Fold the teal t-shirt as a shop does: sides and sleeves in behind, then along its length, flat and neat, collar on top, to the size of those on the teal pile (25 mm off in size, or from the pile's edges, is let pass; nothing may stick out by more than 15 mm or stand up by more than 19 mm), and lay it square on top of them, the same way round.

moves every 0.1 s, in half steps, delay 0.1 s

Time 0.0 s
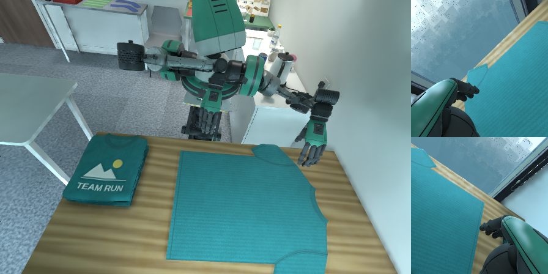C550 R527638388500600499481500402096t515488623i521606624m504606625r487607622l472604602e445590415 L613640358500600500520500598096t515512623i521394624m504394625r487393622l472396602e648644440

hold
R487498501500502500500
R464496503500508500500
R443494502500512500500
R431494504500514500500
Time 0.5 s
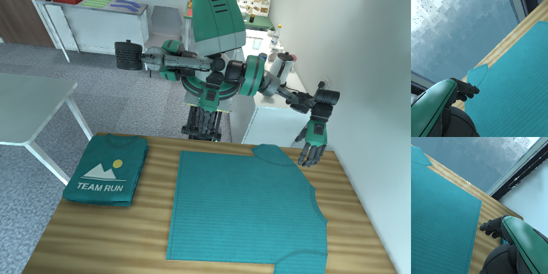C550 R521637388500600499477499403096t515488623i521606624m504606625r487607622l472604602e440590418 L614640357500600500520500598096t515512623i521394624m504394625r487393622l472396602e648644440

R422492505500516500500
R416492504502518501500
R408490503502518501500
R403490504500518500500
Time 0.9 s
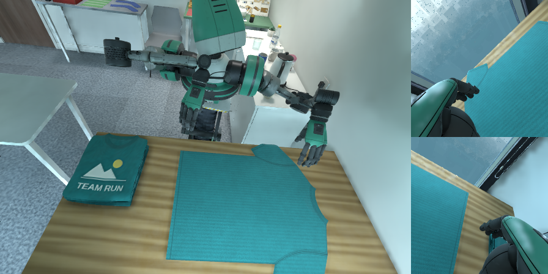C550 R504636389500600500466500406096t515488623i521606624m504606625r487607622l472604602e427592425 L614640357500600500520500598096t515512623i521394624m504394625r487393622l472396602e648644440

R398490506500520500500
R396490507501522503500
R392490505501522503500
R393490503502522501500e441522575
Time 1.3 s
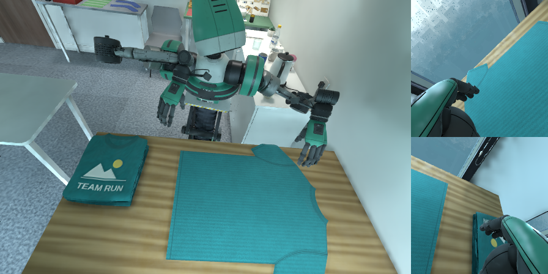C550 R482634390500600500452500412096t515488623i521606624m504606625r487607622l472604602e413597438 L613640358500600500520500598096t515512623i521394624m504394625r487393622l472396602e648644440

R390490505500522500500
R392490505499522502500
R394490504501522503500
R397490503502522501500
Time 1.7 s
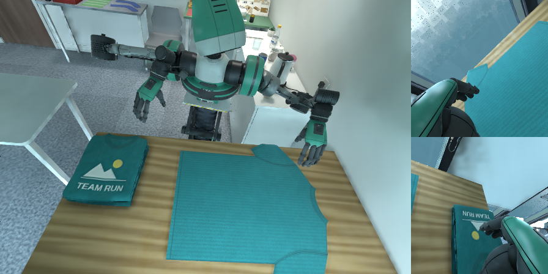C550 R460632391500600500439500421096t515488623i521606624m504606625r487607622l472604602e404603453 L613640358500600500520500598096t515512623i521394624m504394625r487393622l472396602e648644440

R401492505500520500500
R407492505499520502500
R414492504501518503500
R421492502501516503500
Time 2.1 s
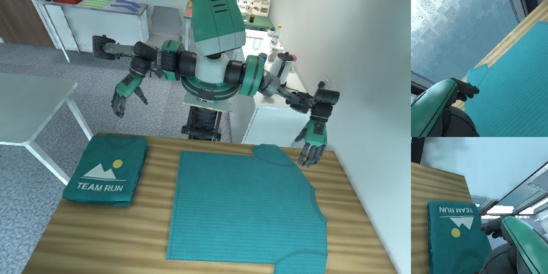C550 R441630392500600500429500430096t515488623i521606624m504606625r487607622l472604602e399609465 L613640358500600500520500598096t515512623i521394624m504394625r487393622l472396602e648644440

R429494503500514500500
R438494503500514500500
R456496501499510502500
R480496501499504502500
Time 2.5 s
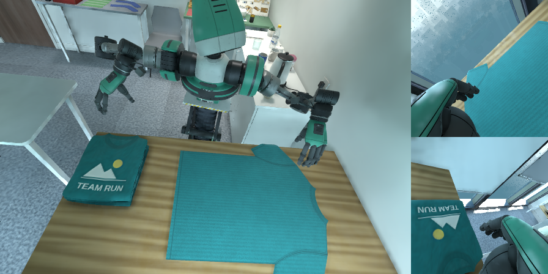C550 R428629392500600500423500437096t515488623i521606624m504606625r487607622l472604602e398612470 L613640358500600500520500598096t515512623i521394624m504394625r487393622l472396602e648644440

hold
hold
R500500500
hold
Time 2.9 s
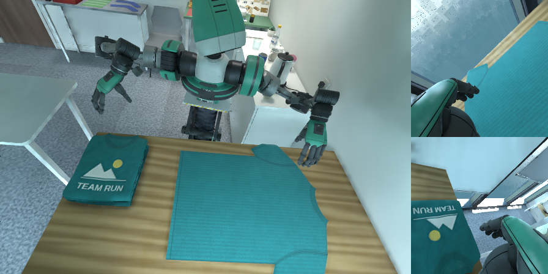C550 R428629392500600500423500437096t515488623i521606624m504606625r487607622l472604602e398612471 L614640358500600500520500598096t515512623i521394624m504394625r487393622l472396602e648644440

B499500502
B491499513
B478496530
L501496507 B467494546
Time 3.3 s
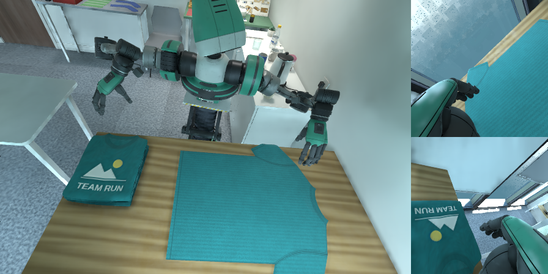C550 R431629390500600501425501434096t515488623i521606624m504606625r487607622l472604602e399612470 L618640363500600501516499599096t515512623i521394624m504394625r487393622l472396602e649644448

B462493552
B466494547
B477495532
hold
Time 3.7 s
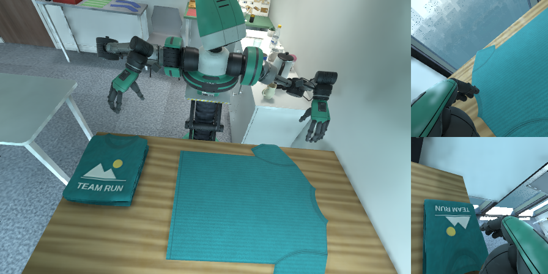C550 R443628396500600499434499425096t515488623i521606624m504606625r487607622l472604602e401612467 L632639393500600499503501600096t515512623i521394624m504394625r487393622l472396602e652644478

hold
hold
hold
hold
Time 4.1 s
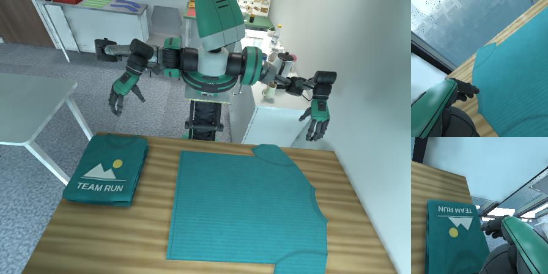C550 R443629393500600500434500425096t515488623i521606624m504606625r487607622l472604602e401612466 L632640390500600501503499600096t515512623i521394624m504394625r487393622l472396602e652644477

hold
hold
hold
hold
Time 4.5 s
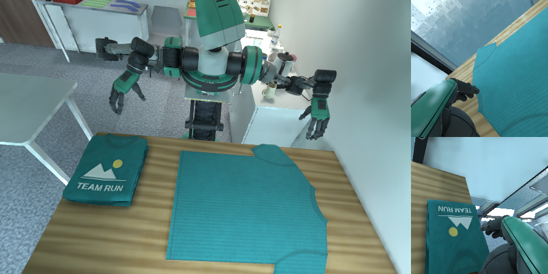C550 R443629394500600500434500425096t515488623i521606624m504606625r487607622l472604602e401612467 L632639391500600500503500600096t515512623i521394624m504394625r487393622l472396602e652644478

hold
R513514501500496500500t500501501i500499501m500498500r500498500l500499501 L496510505t500499500i500501500m500502500r500502500l500501501
R527530498500490500500t500506502i500497501r500495500l500497502 L493524508t500494502i500503501r500505500l500503502
R541544495500484500500t500523504i500488503m500493501 L489536511t500477504i500512503m500507501
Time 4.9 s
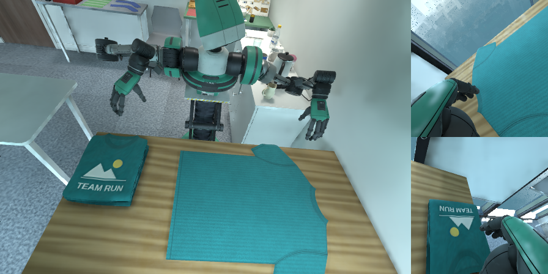C550 R445632394500600500437500423096t515490623i521604625m504605625r488604622l472603603e401613466 L631642392500600500503500600096t515510623i521396625m504395625r488395622l472397603e651646478

R546548493500482500500t500505501i500494501m500496500r500497500 L489540511t500495501i500506501m500504500r500503500
R551554493500482500500t500501500m500495500r500496500l500497502 L487544512t500499500m500505500r500504500l500503502
R554558494500480500500t500495498i500500499m500496500r500495500l500496502 L486548514t500504498i500501499m500504500r500505500l500504502
R559564494498478499500t500500499i500498499m500496500r500495500 L485552515i500502499m500504500r500505500
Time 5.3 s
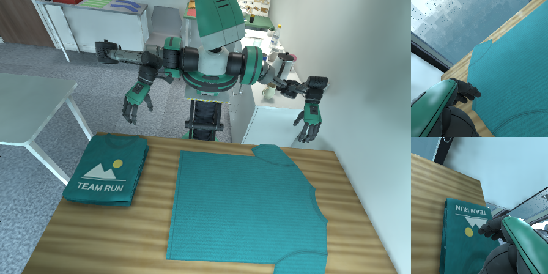C550 R456642392499600500447500415087t515497625i521597626m504599626r488599622l472599605e401614463 L629651394500600500503500600086t515503625i521403626m504401625r488401622l472401605e648654482

R561568493498478499500i500497500m500495500r500495500l501496502 L485554515i500504500m500505500r500505500l501504502
R564570492501478498500t500503500i500496500m500496500r500495500l501498501 L482556517t500497500i500504500m500504500r500505500l501502501
R566572492501476498500t500504500i500495500m500494500r500495500l500496502 L482558517t500495500i500505500m500506500r500505500l500504502
R566572492500476500500t500504500r500495500l500496502e514506460 L482560517r500505500l500504502
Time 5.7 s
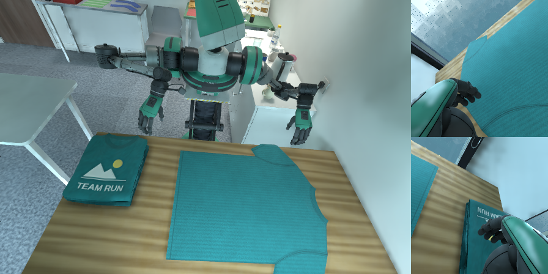C550 R469657391500600500462500408078t515500625i521593626m504594626r488593622l472596607e404616456 L625663397500600500503500600077t515499625i521408626m504407626r488407622l472404607e643663488

R566572492498476499500t500506500i500494500m500493500r500495500l500494502 L483558515t500494500i500506500m500507500r500505500l500506502
R564570492498476499500t500509500r500495500l500493502 L482556517r500505500l500507502
R564568492500476500500t500506500i500493500m500493500r500493500 L485556515t500494500i500507500m500507500r500507500
R559564492500478500500t500509500i500496500r500495500l500494500 L485554515t500491500r500505500l500506500
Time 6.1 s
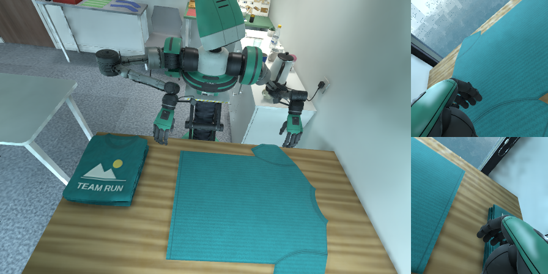C550 R482671389499600500478500402063t515509625i521586626m504586626r488586622l472588609e408618447 L622674400500600500503500600065t515493625i521414626m504414626r488413622l472412609e637669496

R557562493498480499500t500505500i500494500m500495500r500495500l500495500 L485552515t500494500i500505500m500505500r500505500l500505500
R552558493499480497500t500503500i500495500m500495500r500495500l500496500 L486546514i500505500m500505500r500505500l500504500
R548552494501482498500t500503500i500495500m500495500r500495500l500495500 L487542512t500497500i500505500m500505500r500505500l500505500
R541546495500484500500t500503500i500495500m500495500r500495500l500495500 L489536511t500497500i500505500m500505500r500505500l500505500
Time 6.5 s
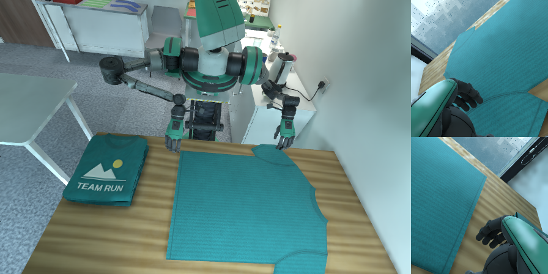C550 R493683387500600500492500400052t515513625i521580626m504580626r488580622l472582609e414623438 L619684403500600500502500600052t515487625i521421625m504420626r488420622l472418609e632672502

R532538496498488499500t500504500i500495500m500494500r500495500 L492532510t500496500i500505500m500506500r500505500
R520522498498492499500t500504500l500497500 L496518505t500496500l500503500
Rt500504499m500498499 Lt500496500
Rt501517497i500491499m500495499 Lt500490498i500506499m500503499
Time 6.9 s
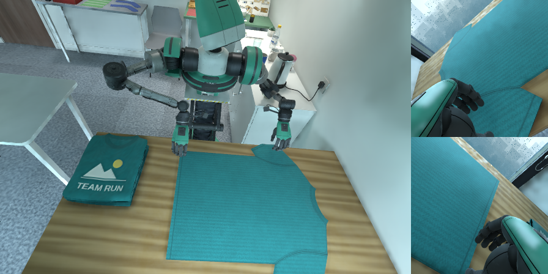C550 R498689386500600500498500400042t515518625i521575626m504574625r488575622l472577609e417625435 L618689404500600500502500600042t515483625i521425625m504426626r488425622l472423609e630673505

Rt500503500i500497500m500499500 Lt500499500i500501500m500500499
Rt500498501i500501500m500500501 Lt499500500i500499500m500499500
Rt499492501m500502500 Lt500503501
Le514482508
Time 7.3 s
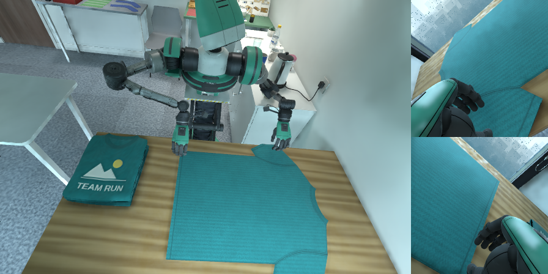C550 R498689386500600499498499400038t515521625i521573625m504574626r488575622l472577609e416625435 L618689404500600500502500600039t515480624i521426625m504426625r488425622l472423609e630673505

Le534456516
L499500502e546436519
Le547432517
Le542434513
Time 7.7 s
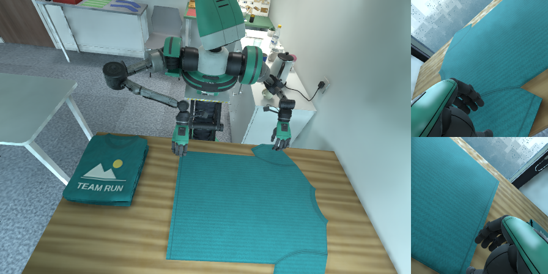C550 R498689387500600499498499400040t515519624i521574625m504574625r488575622l472577609e416625435 L618689404500600500502500600040t515481625i521426625m504425625r488425622l472423609e638662508

L502500501e537432509
Le533434505
hold
hold
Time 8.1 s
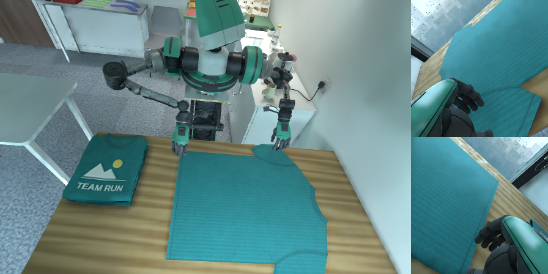C550 R498689386500600499498499400040t515519624i521574625m504574625r488575622l472577609e416625435 L618689404500600500503499600040t515481625i521426625m504425625r488425622l472423609e644650509

hold
R500508500 L499508502e500496504
R498518499 L498518504e500496506
R498528499 L498526504e498500506
R499532497 L500530504e494506508
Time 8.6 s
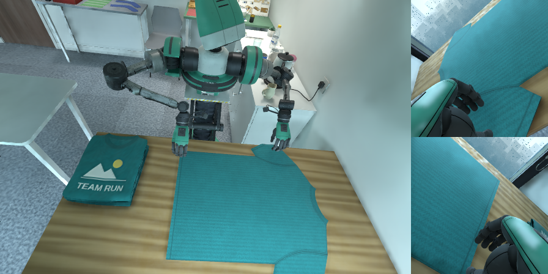C550 R498691386500600500498500400040t515519624i521574625m504574625r488575622l472577609e417626435 L618691405500600500502500600040t515481625i521426625m504425625r488425622l472423609e644650510

R499532497 L500532504e494504508
R499532497 L500534506e496500509
R499528497 L500530504
R498524499 L500524504
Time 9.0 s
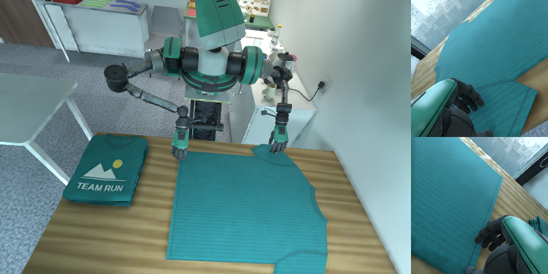C550 R497698386500600500498500400040t515519624i521574625m504574625r488575622l472577609e418629434 L618698406500600501502499600040t515481625i521426625m504425625r488425622l472423609e643650511

R500514500 L499512502
R500504500
hold
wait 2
R500500500
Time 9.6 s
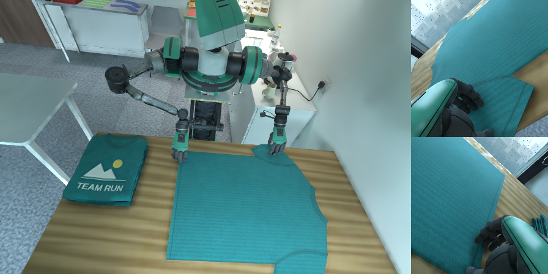C550 R497700386500600500498500400040t515519624i521574625m504574625r488575622l472577609e418630434 L618700406500600500502500600040t515481625i521426625m504425625r488425622l472423609e643650511

R500504500 L501504498
R500510500 L500510496
R500514500 L499514497
R500516500 L500514500
R499514502 L500512500
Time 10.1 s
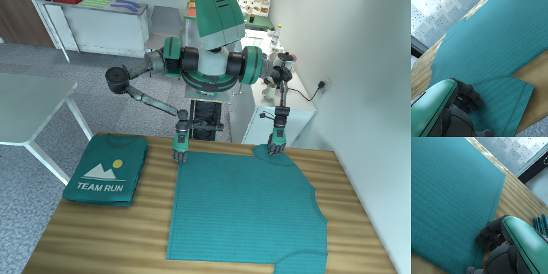C550 R497702385500600499498499400040t515519624i521574625m504573625r488575622l472577609e418631434 L618702405500600500502500600040t515481625i521426625m504425625r488425622l472423609e643650511

Rm500501501 L500512500
R499510502m500501501 L500510500
hold
R500508500t501500501m500501501 L502508501
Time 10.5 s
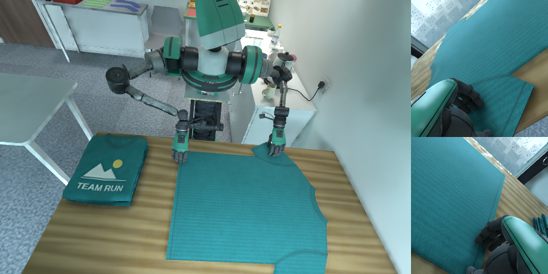C550 R497702385500600498498498400040t515519624i521574625m504574625r488575622l472577609e418631434 L618702405500600500502500600040t515481624i521426625m504426625r488425622l472423609e643650510

hold
R499506502 L501506503
hold
L500506500m499500500
Rm499502501
Ri501500500
